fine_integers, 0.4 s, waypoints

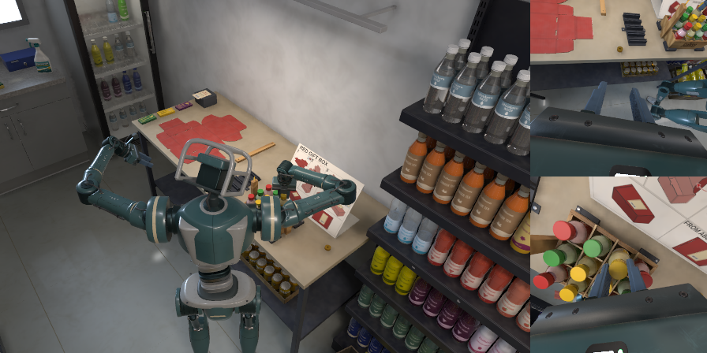R 382 -304 990, 20 -4 -98, -13 -99 1, 29. L 534 350 1086, 24 -67 -70, -94 -34 1, 42. Base. Camera -1032 -109 2331, 76 -5 -65, -5 -100 3
38179,-30415,99038,30950,-2063,3123,2871,53405,34975,108633,20820,-14597,8716,4186,0,0,0

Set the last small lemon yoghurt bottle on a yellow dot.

38174,-30418,96772,30961,-2074,3135,2557,53394,34974,108643,20817,-14597,8719,4186,0,13,-2
